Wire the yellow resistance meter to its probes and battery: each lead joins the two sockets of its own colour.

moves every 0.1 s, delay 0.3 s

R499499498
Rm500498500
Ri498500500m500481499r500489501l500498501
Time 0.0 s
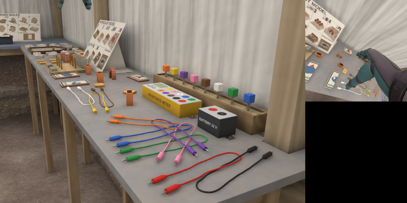C518 R415508583500600500592500540096t515488623i521606624m504606625r487607622l472604602e343406514

Ri496500500m500456485r500458494l502476507
Ri495500500m502445462r502437467l506446496
Rm502459456r503450448l507439468
Ri498500500m502483469l505462455
Rl501489465
Rm500499494l500500486
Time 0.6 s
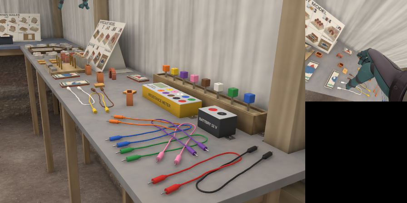C518 R415508583500600500592500540076t515488623i517605624m505552599r488550602l476562605e343406514

Rm500500496r500500495l501500495
Rl501501496 B501498500
Rr500501497l500501497 B505492501
B511484502
B517476502
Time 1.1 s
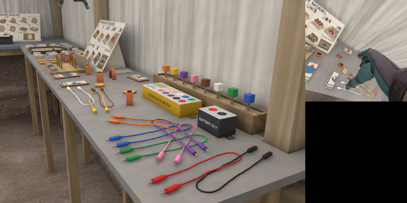C518 R415508583500600500592500540072t515488623i515605624m506544575r490540568l479538562e343406514

B522469503
B527463504
B531457505
B534452505
B536448505
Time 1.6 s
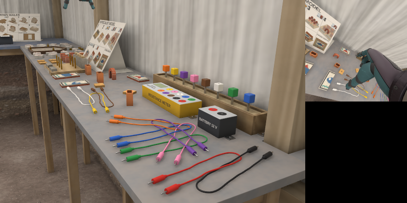C518 R428508576500600500591500541072t515488623i515605624m506544575r490541566l479539560e356406506

B539445505
B540443505
B541442506
B541442506
R499499499 B540443506
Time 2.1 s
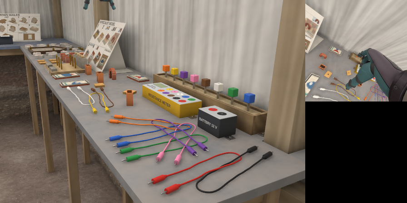C518 R452508562500600500591500542072t515488623i515605624m506544575r490541566l479539560e385406489

B538446505
B535450505
B533454505
B529459504
B525465503
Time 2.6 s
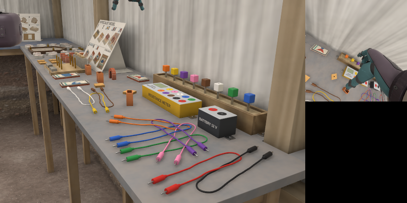C518 R485508545500600500590500544072t515488623i515605624m506544575r490541566l479539560e416406473

B519472503
B514480503
B509487502
hold
hold
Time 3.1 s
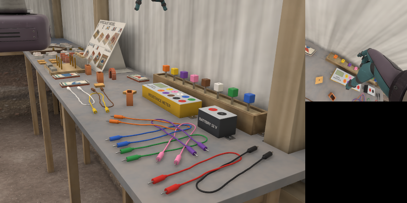C518 R501508536500600500589500545072t515488623i515605624m506544575r490541566l479539560e434406463

hold
hold
hold
hold
hold
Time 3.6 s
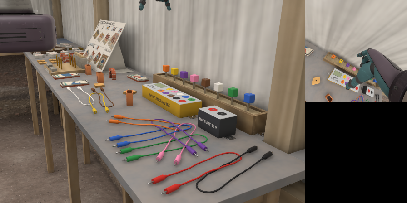C518 R503508536500600500589500546072t515488623i515605624m506544575r490541566l479539560e435406462

hold
R497496496500495503500t500505501i500495501
R494492492500489506500t500512501i500489501
R491489487500481511500t500513501i500486501
R487489484499475514500t500511498i500487494
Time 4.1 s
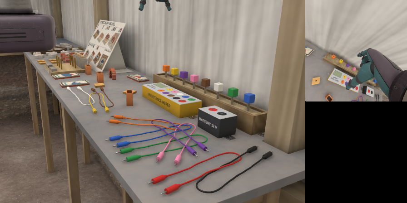C518 R502508535498600500588502548067t515491624i515602625m506544575r490541566l479539560e436406462

R484489483498471516500t500510492i500487486
R482488483497468517500t500513484i500488483
R480489482497466517500t501511485i501490489
R480490482497465515500t501511490i501490496
R479492481497464513500t501511496i501490499
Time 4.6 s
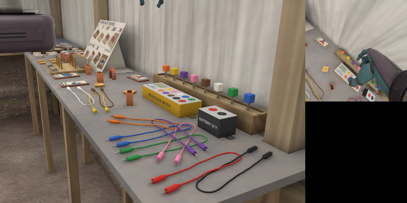C518 R496503529480598492563519575033t516513613i516578610m506544575r490541566l479539560e445405448

R478493480497464511500t501510499i501495500
R478495480498463510500t501509500i501495500
R478496479499463509500t499498499i500498499m500500499r500500499
R479497479500463508500t500503497i502491496m500500497r500500497l500500498
R479498479500463507500t500500499i500498500m500499500r500499500l501500500
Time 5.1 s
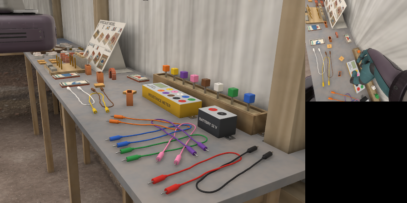C518 R488501522472593476519530594015t517526607i517568608m506544575r490541566l479539560e455408441

R478500480501463506500m500500501r500500501l500500501
R478501480501463506500t500501501i499500501l500500501
R478504480501463507500t501508497i502491496m500500498r500501498l500500499
R479508480500463507500t501502500i500500501m500500501r499500500l501500500e522515500
R479514481500463508500t500500501i499503501m500500501
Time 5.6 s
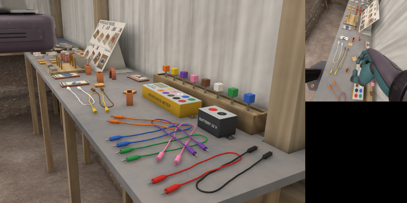C518 R480500513480591463466529590011t517527606i518564607m506543574r490540566l479539560e462412438

R479522481500463507500r500500501l500500501
R480536483500464508500
R482551485500465508500
R485565487501469508500
R488574489501472508500
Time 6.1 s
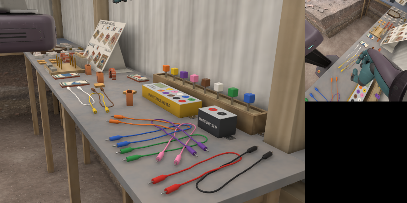C518 R472509505494589456420522556009t517530606i518565607m506543574r490541566l479539560e471419439

R489577490501474508500
R489578490501475508500
R489579491501475508500
R489579491500475507500
R489579491499475507500
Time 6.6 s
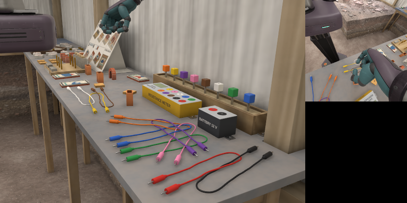C518 R468537501500589455403512523009t517530606i518565607m506543574r490541566l479539560e486438450

R489578491498476506500
R490577490497477505500
R490574490496479503500
R491564491496482501500e496552534
R492550493497486499500e494541527
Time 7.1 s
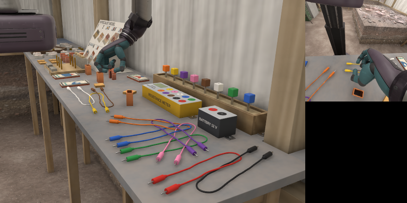C518 R464573497508588454401501485009t517530606i518565607m506543574r490541566l479539560e493463466

R495531495
hold
R500505498500499500500
hold
hold
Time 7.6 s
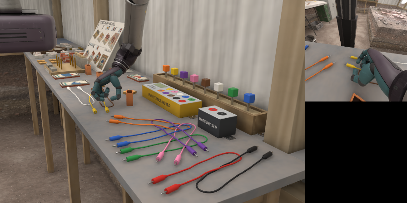C518 R462589495515587452404500470009t517530606i518565607m506543574r490541566l479539560e491478476

R499499499
hold
hold
R498498498
hold
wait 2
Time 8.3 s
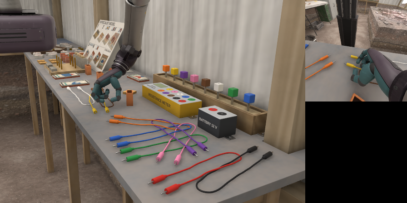C518 R461589495515587452405500470009t517530606i518565607m506543574r490541566l479539560e491479476

hold
R502503491
R505507484500499500500
R506512481
R505514485
R502511491
